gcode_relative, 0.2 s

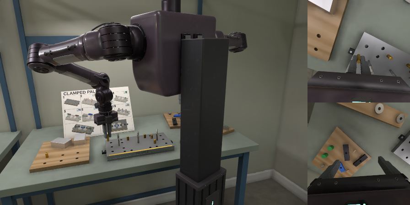R 333 -383 189, 0 0 -100, -28 96 0, 110. L 379 141 88, 0 0 -100, -4 -100 0, 11. Base. Camera -537 547 525, 76 -59 -27, -62 -79 -2

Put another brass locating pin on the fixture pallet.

T1 G91 G1 X-0.1 Y-0.3 Z-0.1
T2 G91 G1 X-8.1 Y-44.0 Z-0.7 A0.0 B0.0 C0.0 S0.0
